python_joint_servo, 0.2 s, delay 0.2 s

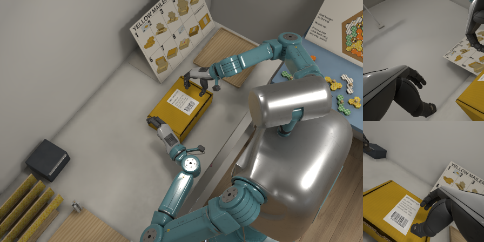R joints 60 50 -60 128 38 -77 73, 479 -148 939, 3 23 -97, 100 1 4, 49, tips 15 14 125, 21 77 125, 4 79 125. L joints 49 45 -78 132 -37 -68 85, 492 93 970, 74 -19 -64, -62 16 -77, 52, tips 15 -13 124, 21 -80 125, 4 -80 125. Torso joints 289. Base. Camera 21 632 2365, 26 -39 -88, -82 -57 1
right.servo_j([1.045, 0.873, -1.051, 2.234, 0.667, -1.349, 1.273])
right.gripper.move(0.049)
right.move_thumb(0.015, 0.014, 0.125)
right.move_index(0.021, 0.077, 0.125)
right.move_middle(0.004, 0.079, 0.125)
left.servo_j([0.853, 0.791, -1.370, 2.312, -0.642, -1.184, 1.481])
left.gripper.move(0.052)
left.move_thumb(0.015, -0.013, 0.124)
left.move_index(0.021, -0.080, 0.125)
left.move_middle(0.004, -0.080, 0.125)
torso.move(0.289)
base.move(0.000, 0.000, 0.000)

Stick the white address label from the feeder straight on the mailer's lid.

right.servo_j([0.993, 1.184, -0.929, 2.139, 1.025, -0.991, 1.060])
right.gripper.move(0.062)
right.move_thumb(0.015, 0.008, 0.125)
right.move_index(0.021, 0.085, 0.125)
right.move_middle(0.004, 0.085, 0.125)
left.servo_j([0.853, 0.790, -1.370, 2.311, -0.642, -1.185, 1.481])
left.move_index(0.021, -0.081, 0.125)
